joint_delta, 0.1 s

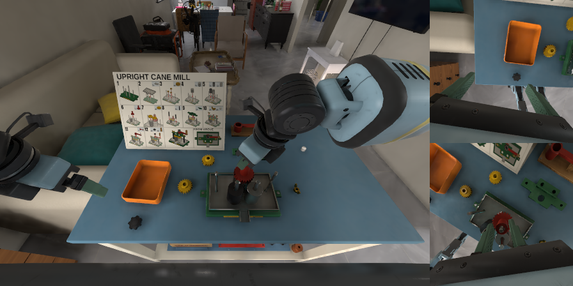R joints 125 37 -94 124 87 -77 43, 426 -85 170, 18 18 -97, 70 -71 0, 32. L joints 117 80 -79 143 93 -92 53, 342 311 185, 16 -2 -99, -18 -98 -1, 110. Torso joints 422. Base. Head 0 48. Camera 184 0 509, 67 0 -74, 0 -100 0

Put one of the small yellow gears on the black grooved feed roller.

R528486528484546471503500 L500501500500500500499500 B500500500
